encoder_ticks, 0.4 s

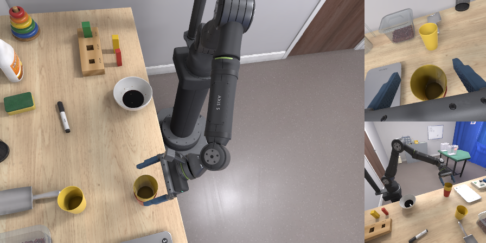R joints 19 39 72 -64 63 -80, 591 -389 1073, 0 -85 -52, -100 0 0, 100. Camera 799 -437 1867, -43 23 -88, 25 96 13
2267,2496,2869,1315,2764,1135,100

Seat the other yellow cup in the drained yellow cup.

2367,2521,2767,1427,2721,963,100
